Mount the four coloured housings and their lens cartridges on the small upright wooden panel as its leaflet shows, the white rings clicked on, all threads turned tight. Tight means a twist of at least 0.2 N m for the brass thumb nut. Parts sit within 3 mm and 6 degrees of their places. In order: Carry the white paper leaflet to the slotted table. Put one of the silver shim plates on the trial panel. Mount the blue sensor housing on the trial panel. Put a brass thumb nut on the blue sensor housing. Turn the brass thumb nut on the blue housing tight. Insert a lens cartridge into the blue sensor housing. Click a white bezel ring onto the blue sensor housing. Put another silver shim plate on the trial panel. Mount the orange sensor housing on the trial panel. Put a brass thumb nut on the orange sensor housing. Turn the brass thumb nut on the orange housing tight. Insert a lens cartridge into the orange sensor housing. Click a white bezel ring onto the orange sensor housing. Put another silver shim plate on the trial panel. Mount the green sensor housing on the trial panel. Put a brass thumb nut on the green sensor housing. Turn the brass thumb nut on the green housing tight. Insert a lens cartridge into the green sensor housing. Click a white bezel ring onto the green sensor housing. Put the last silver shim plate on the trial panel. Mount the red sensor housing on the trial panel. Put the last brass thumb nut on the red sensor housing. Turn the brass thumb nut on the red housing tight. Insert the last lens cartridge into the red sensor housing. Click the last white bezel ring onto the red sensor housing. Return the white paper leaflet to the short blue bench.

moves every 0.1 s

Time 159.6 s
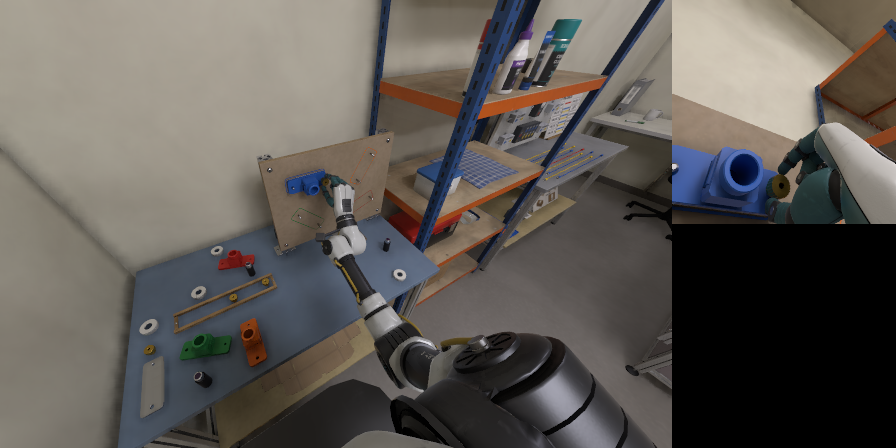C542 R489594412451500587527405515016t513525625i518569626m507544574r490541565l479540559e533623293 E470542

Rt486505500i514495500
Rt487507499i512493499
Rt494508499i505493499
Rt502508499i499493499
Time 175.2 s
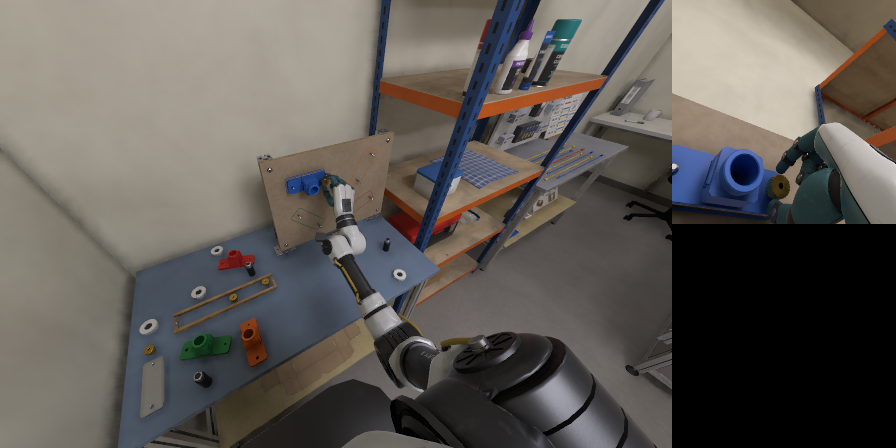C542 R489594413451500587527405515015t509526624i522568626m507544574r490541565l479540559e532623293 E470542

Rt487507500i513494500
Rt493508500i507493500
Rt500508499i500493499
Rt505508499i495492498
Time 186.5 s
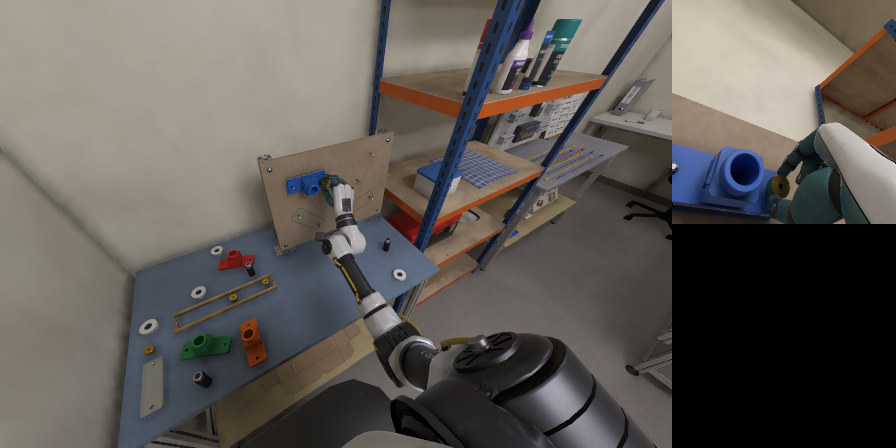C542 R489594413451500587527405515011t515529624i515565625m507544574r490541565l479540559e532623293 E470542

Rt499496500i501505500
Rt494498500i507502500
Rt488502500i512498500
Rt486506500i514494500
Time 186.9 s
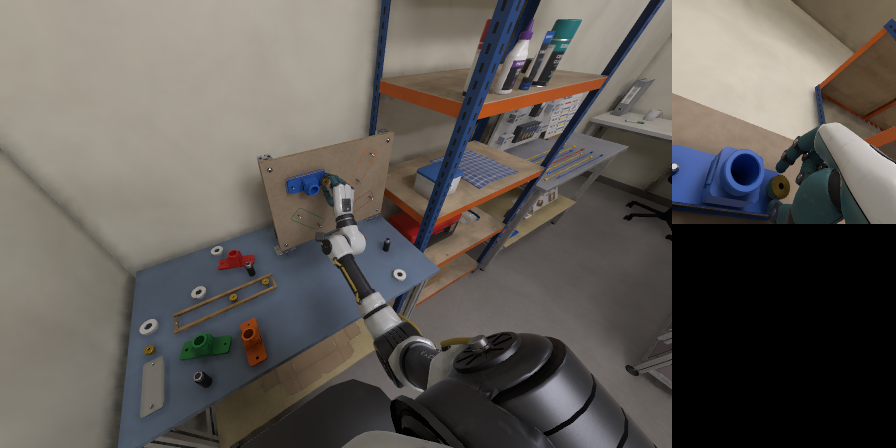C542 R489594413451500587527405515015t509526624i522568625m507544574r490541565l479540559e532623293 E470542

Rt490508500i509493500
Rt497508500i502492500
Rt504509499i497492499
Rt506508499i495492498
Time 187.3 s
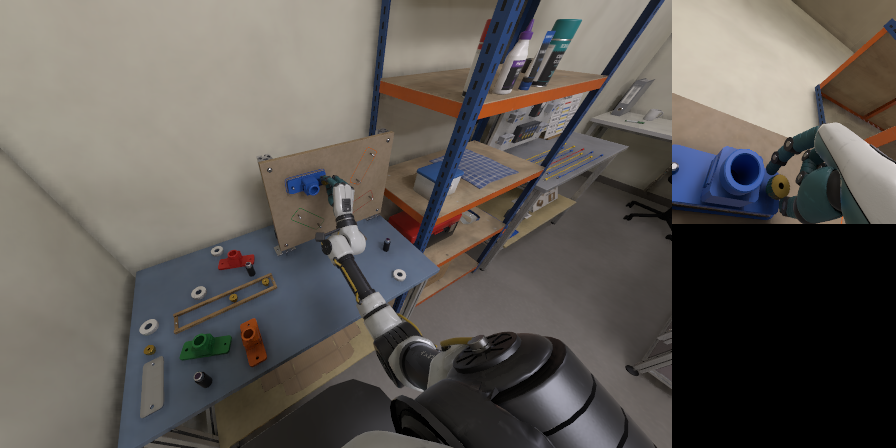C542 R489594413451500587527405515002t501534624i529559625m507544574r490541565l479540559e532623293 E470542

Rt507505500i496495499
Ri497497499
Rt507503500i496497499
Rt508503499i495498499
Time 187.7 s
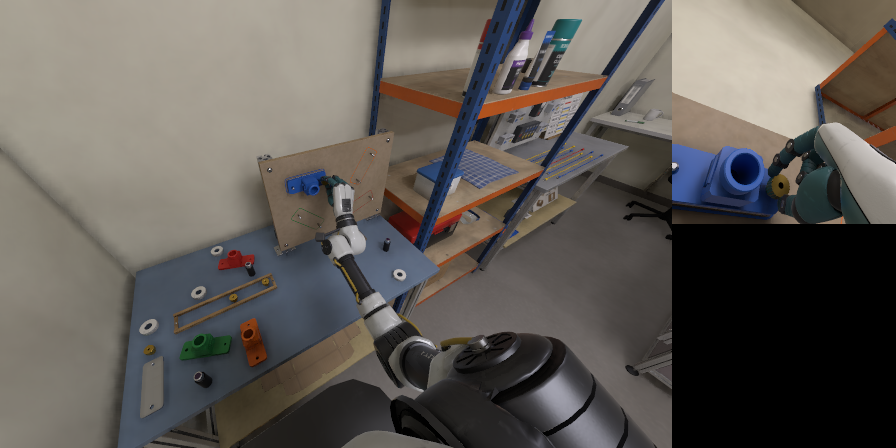C542 R489594413451500587527405515003t502534625i527559626m507544574r490541565l479540559e532623293 E470542

Rt510503498i494498498
Rt510504498i494497498
Rt510505498i494496498
Rt509506499i495495499
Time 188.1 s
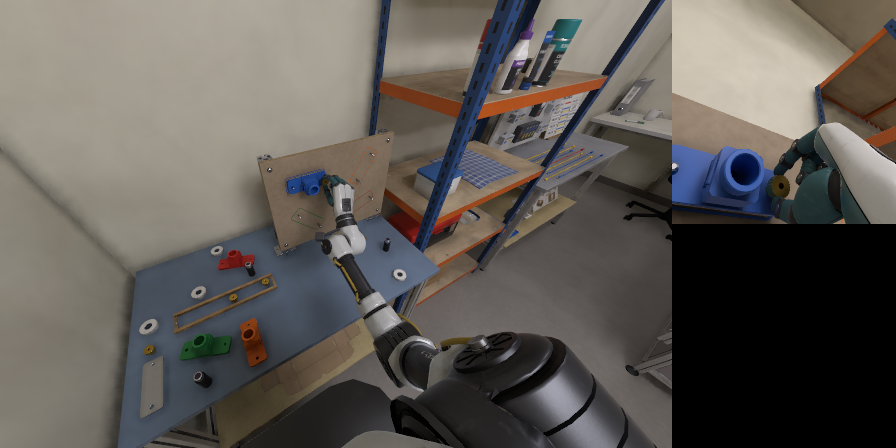C542 R489594413451500587527405515009t510530624i519563625m507544574r490541565l479540559e532623293 E470542

Rt508507499
Rt504499500i498502500
Rt502496500i499504500
Ri500505500
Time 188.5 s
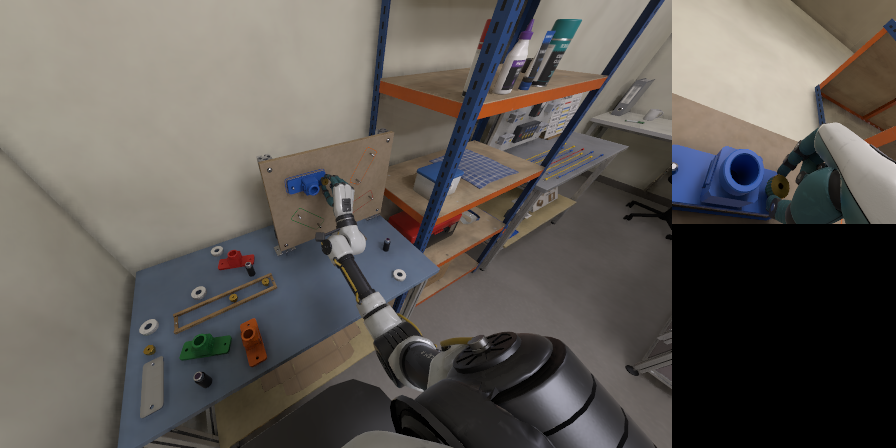C542 R489594413451500587527405515012t515528624i515566626m507544574r490541565l479540559e532623293 E470542

Rt496497500i504503500
Rt490501500i510500500
Rt486505500i514495500
Rt487507500i512493500
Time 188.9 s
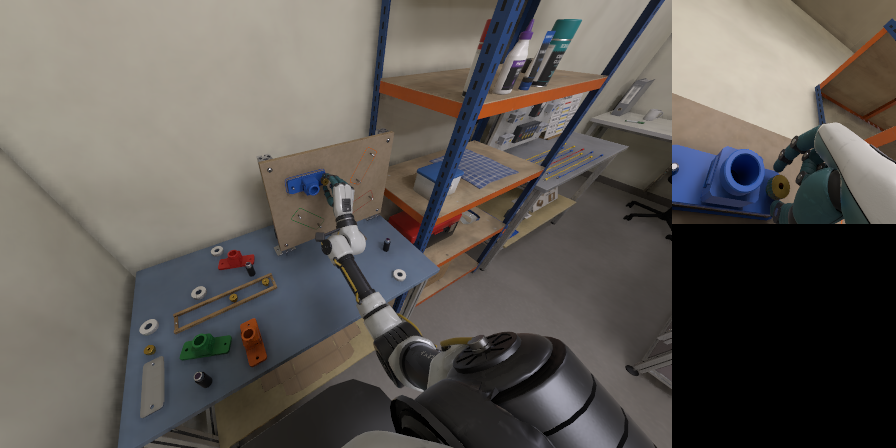C542 R489594413451500587527405515014t506527625i526567626m507544574r490541565l479540559e532623293 E470542

Rt494508499i505493499
Rt501508499i498492499
Rt506509499i495492498
Rt507505500i495494499
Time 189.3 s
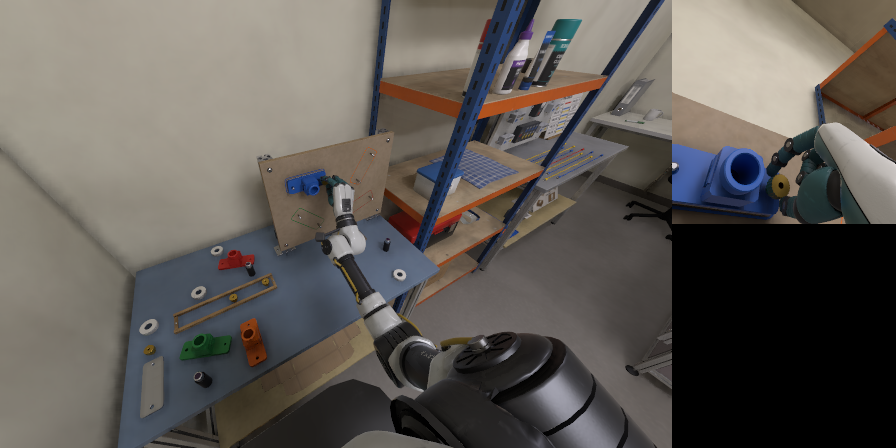C542 R489594413451500587527405515002t500534624i529559625m507544574r490541565l479540559e532623293 E470542

Rt507504500
Rt507504500i496497499
Rt508504499i496498498
Rt509504499i495498498
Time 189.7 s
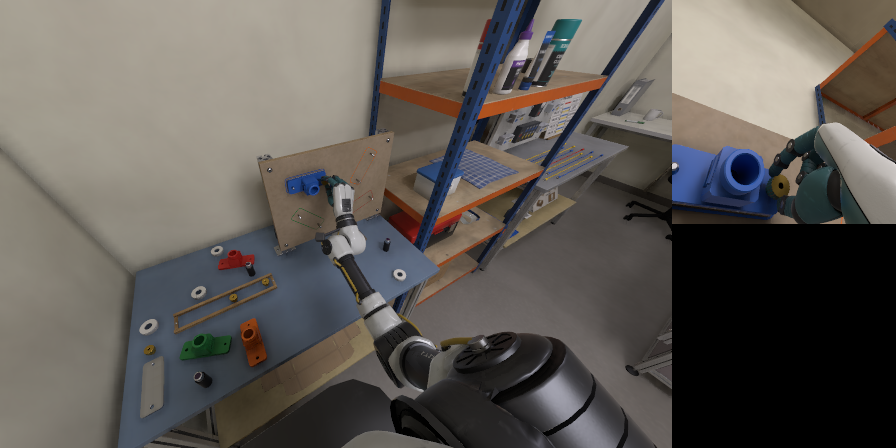C542 R489594413451500587527405515004t503533624i526560626m507544574r490541565l479540559e532623293 E470542

Rt510504498i494497498
Rt511505499i494496499
Rt510505498i494495498
Rt509507498
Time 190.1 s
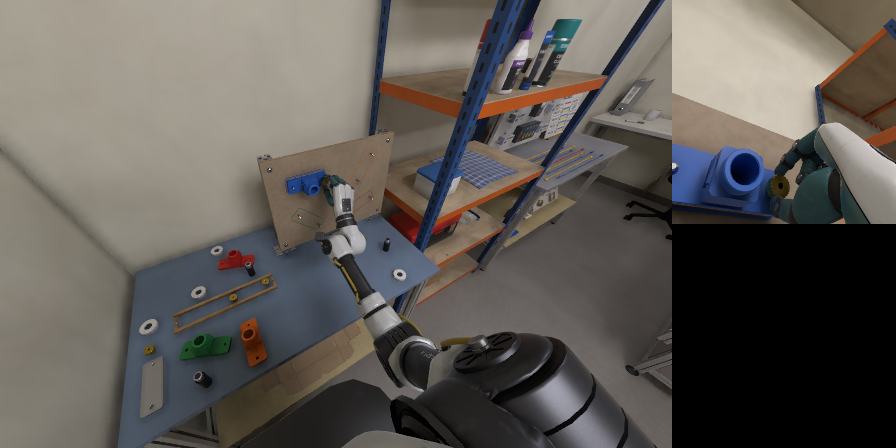C542 R489594413451500587527405515009t511530624i518564626m507544574r490541565l479540559e532623293 E470542

Rt505500500i497501500
Rt503497500i499503500
Rt501496500i499505500
Rt498497500i502504500
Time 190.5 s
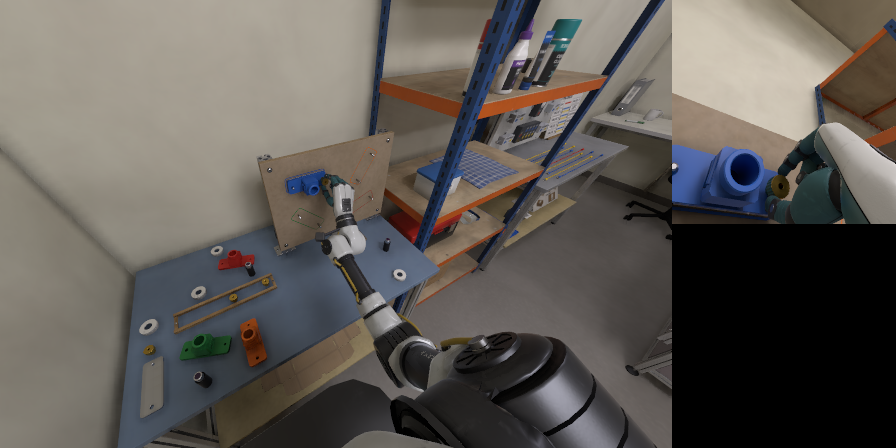C542 R489594413451500587527405515013t516527624i515567625m507544574r490541565l479540559e532623293 E470542

Rt492499500i508501500
Rt487503500i513497500
Rt486507500i513493500
Rt492508500i508493500
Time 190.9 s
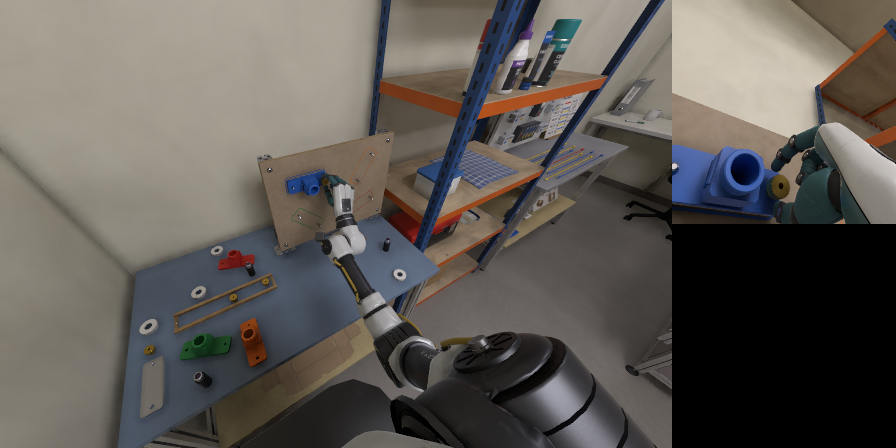C542 R489594413451500587527405515012t503528625i528566626m507544574r490541565l479540559e532623293 E470542

Rt499508499i501493499
Rt505508499i496492499
Rt506508499i495492498
Rt506505500i496496499
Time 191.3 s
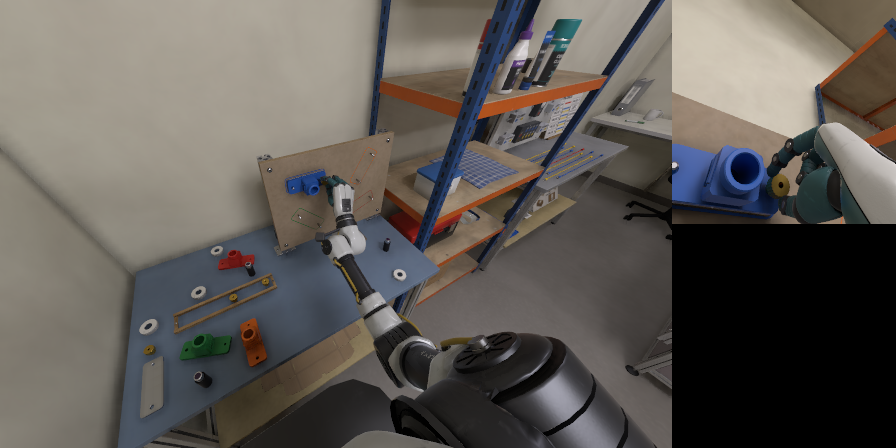C542 R489594413451500587527405515001t502535624i528558625m507544574r490541565l479540559e532623293 E470542

Rt506504500
Rt508504499i496498499
R500498499t509504499i495498499
Rt510504498i494498498
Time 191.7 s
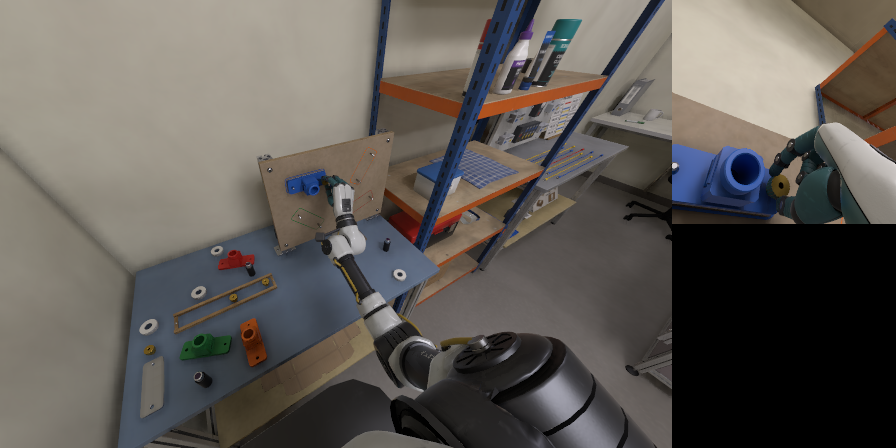C542 R489594413451500587527405515005t504532624i525561626m507544574r490541565l479540559e532623293 E470542

Rt510504498i494497498
Rt509506498i494496498
Rt508506498i495495498
Rt507507499i497494499
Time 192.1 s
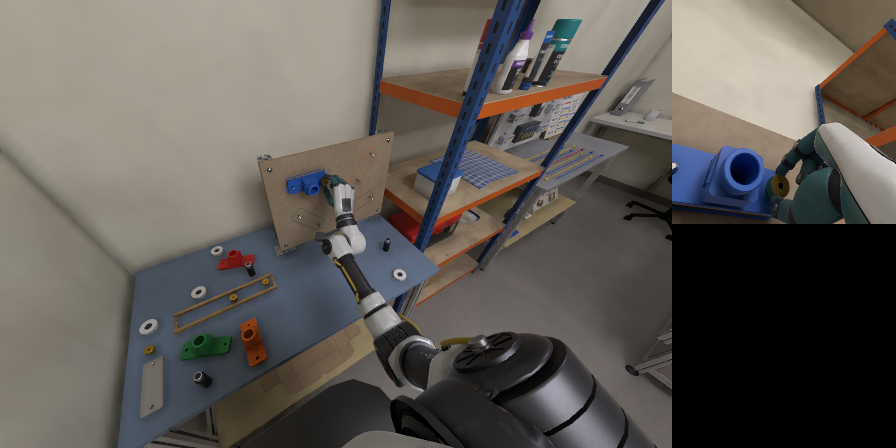C542 R489594413451500587527405515009t513529624i517564625m507544574r490541565l479540559e532623293 E470542

Rt503499500i498502500
Rt502496500i499505500
Rt500496500i500505500
Rt495498500i505503500
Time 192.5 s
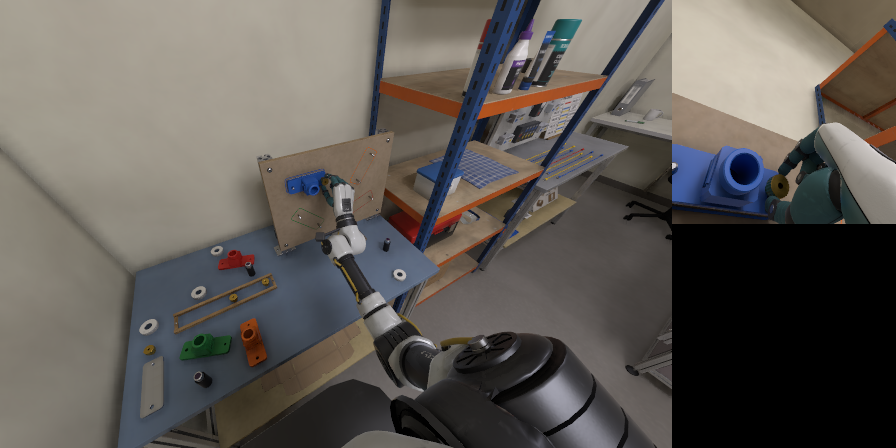C542 R489594413451500587527405515015t515526624i515568625m507544574r490541565l479540559e532623293 E470542

Rt488501500i511498500
R499498499t485505500i514494500
Rt489508500i510492500
Rt496508500i504493500
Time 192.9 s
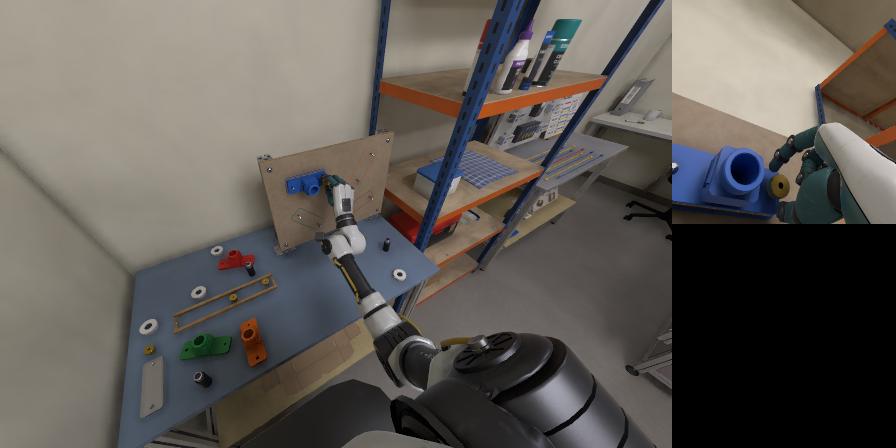C542 R489594413451500587527405515009t500530625i530564626m507544574r490541565l479540559e532623293 E470542

Rt503508499i498492499
Rt506508499i495492498
Rt507505500i496495499
Rt507504500
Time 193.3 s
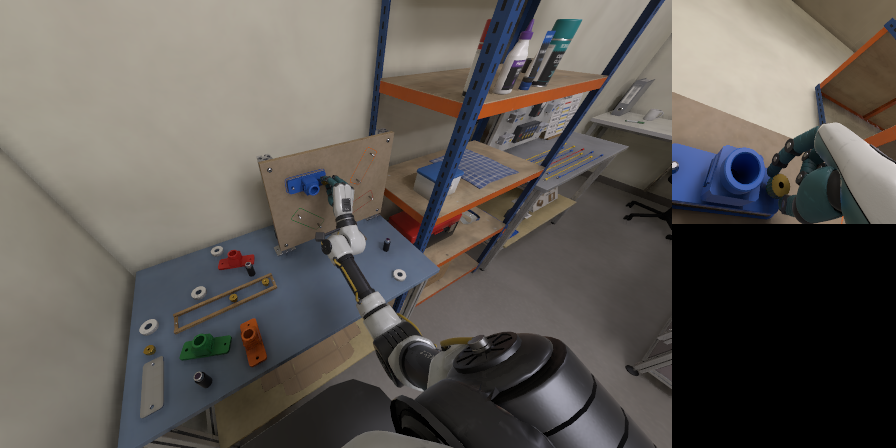C542 R489594413451500587527405515001t501535624i528558625m507544574r490541565l479540559e532623293 E470542

Ri496497499
Rt508503499i495498498
Rt509503498i494498498
Rt510504498i494497498
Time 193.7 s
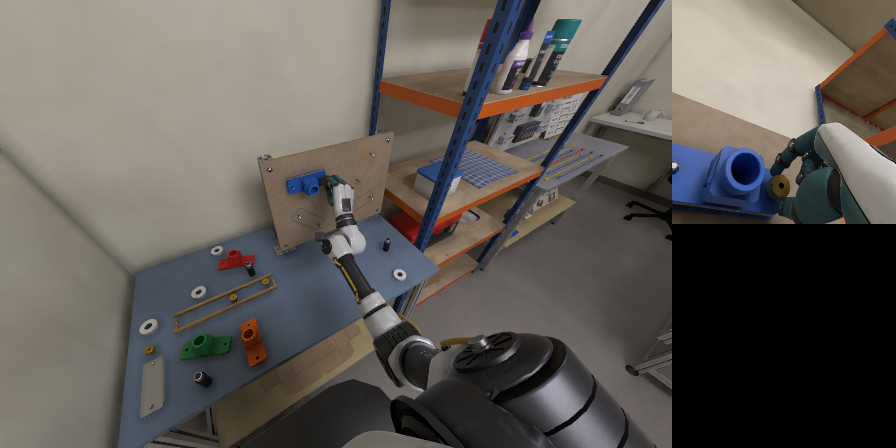C542 R489594413451500587527405515006t505532624i524561625m507544574r490541565l479540559e532623293 E470542

Rt510505498i494496498
Rt510506499i495495499
Ri496494499
Rt504500500i497501500
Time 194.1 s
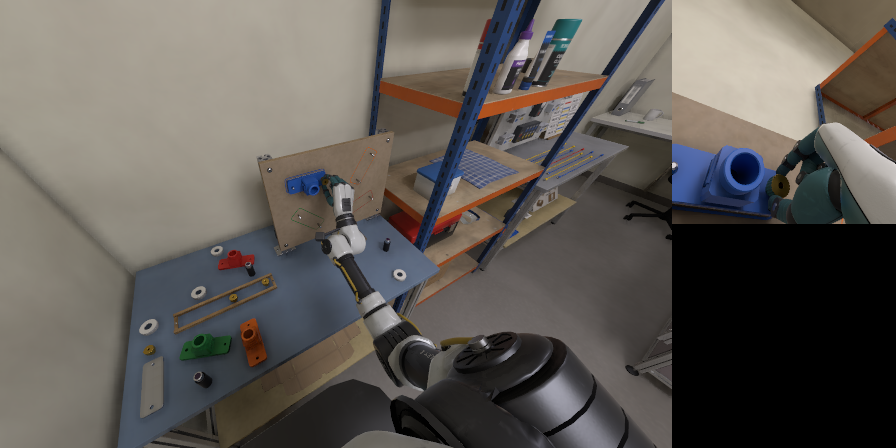C542 R489594413451500587527405515010t513529624i516564626m507544574r490541565l479540559e532623293 E470542

Rt503497500i499504500
Rt502496500i500505500
Rt497497500i503503500
Rt491500500i509500500
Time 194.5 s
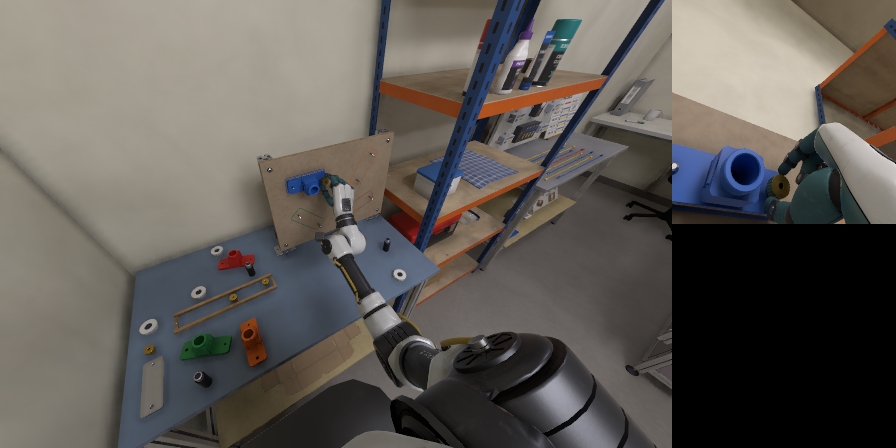C542 R489594413451500587527405515015t515526625i516569626m507544574r490541565l479540559e532623293 E470542

Rt486504500i513496500
Rt487507500i513494500
Rt493508499i507493499
Rt500508499i500492499
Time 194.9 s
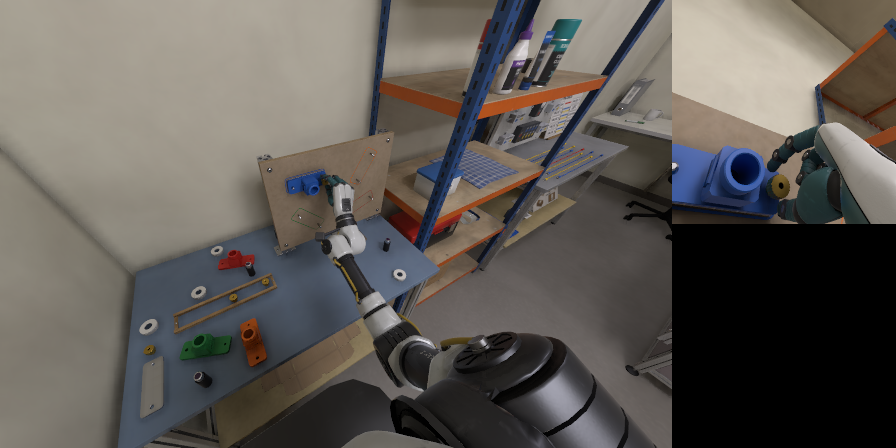C542 R489594413451500587527405515007t500531625i531563626m507544574r490541565l479540559e532623293 E470542

Rt505508499i495492498
Rt506507499i495493498
Rt506505500i496496499
Rt507504500i497497499
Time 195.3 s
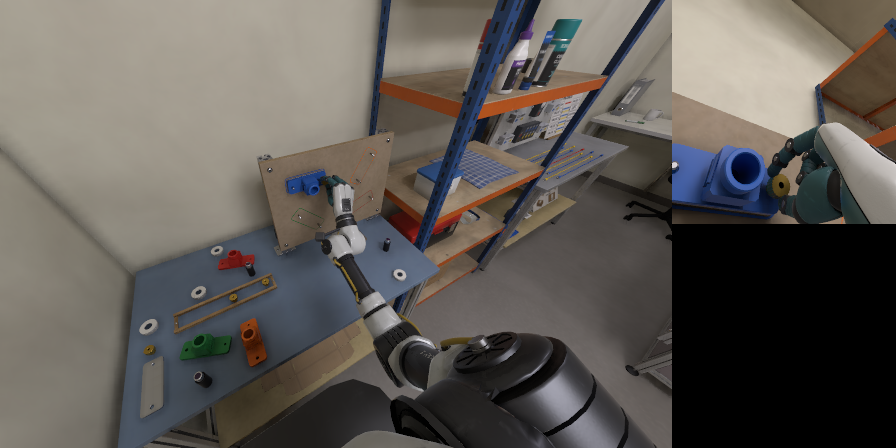C542 R489594413451500587527405515001t502535624i528558625m507544574r490541565l479540559e532623293 E470542

Rt508503499i496497499
Rt509503499i495498499
Rt510504499i494498499
Rt510505498i494497498
